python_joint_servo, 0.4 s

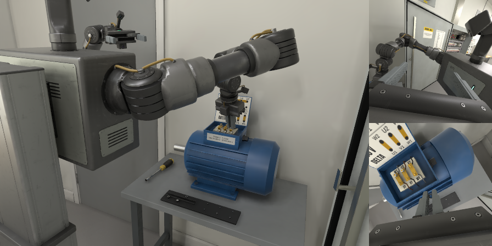R joints 111 40 -114 109 -69 -7 -10, 576 -295 337, 33 -2 -94, -22 -97 -6, 9. L joints 72 29 -24 116 -58 44 -89, 369 61 673, -46 -89 -7, -88 46 -6, 110. Torso joints 779. Base. Camera -394 -632 701, 81 47 -33, 51 -86 2
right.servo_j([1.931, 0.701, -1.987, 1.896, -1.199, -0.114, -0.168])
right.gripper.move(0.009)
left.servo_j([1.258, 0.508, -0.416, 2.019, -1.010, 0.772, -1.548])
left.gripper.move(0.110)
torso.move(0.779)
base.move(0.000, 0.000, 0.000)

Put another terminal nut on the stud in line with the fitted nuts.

right.servo_j([1.865, 0.535, -1.995, 1.495, -1.118, 0.008, -0.591])
right.gripper.move(0.007)
left.servo_j([1.258, 0.507, -0.416, 2.021, -1.010, 0.771, -1.546])
